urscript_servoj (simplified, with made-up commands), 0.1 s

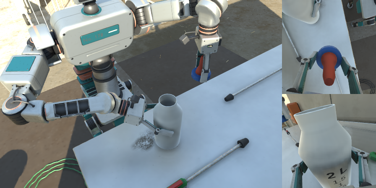R joints 90 32 -86 100 -145 29 -146, 716 41 948, 58 74 -34, 79 -62 -1, 109. L joints 119 29 -84 71 -133 140 51, 654 239 1065, 0 0 -100, -87 49 0, 75. Torso joints 195. Camera 1130 -277 1598, -65 32 -69, 50 86 -8
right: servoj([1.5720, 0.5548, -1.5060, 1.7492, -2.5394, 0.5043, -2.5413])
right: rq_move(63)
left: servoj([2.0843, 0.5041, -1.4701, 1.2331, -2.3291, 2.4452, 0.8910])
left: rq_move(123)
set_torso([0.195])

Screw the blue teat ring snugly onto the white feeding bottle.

right: servoj([1.5857, 0.5514, -1.5281, 1.7710, -2.4977, 0.4766, -2.5623])
right: rq_move(73)
left: servoj([2.1378, 0.4083, -1.4774, 1.1404, -2.3317, 2.4947, 1.3131])
left: rq_move(139)
